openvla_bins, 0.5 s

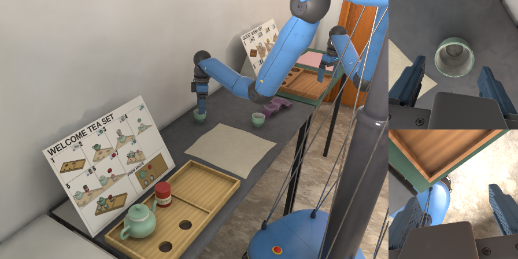R 666 -262 1806, -1 82 57, 86 -29 43, 94. L 31 -104 1628, -1 85 53, -7 -53 84, 74. Base. Camera 863, 1 -84 -54

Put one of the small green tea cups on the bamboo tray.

128 128 128 128 128 128 255 123 150 142 129 129 127 202 128 128 128
